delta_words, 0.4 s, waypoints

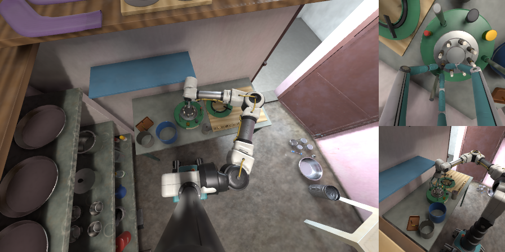R -1 921 557, -2 99 14, -92 3 -39, 23, tips 0 -18 199, 15 9 199, -15 9 199. Base. Camera 1075, 0 93 36, 100 0 0

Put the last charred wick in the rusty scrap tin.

R down 15 near 1 tipaway 0 close 12t500507500i496498500m504498500 B500500500
